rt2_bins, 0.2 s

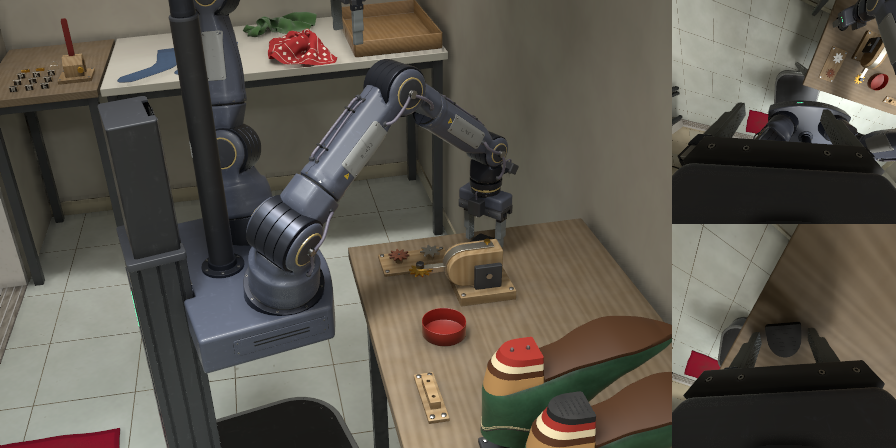R 553 -66 14, 0 -1 -100, 44 -90 1, 68. L 340 165 464, 0 0 -100, 0 -100 0, 110. Base. Camera -251 -1455 990, 27 82 -50, 94 -35 -7

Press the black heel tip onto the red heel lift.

0 128 128 128 128 128 128 191 128 128 128 128 128 128 0 128 128 128
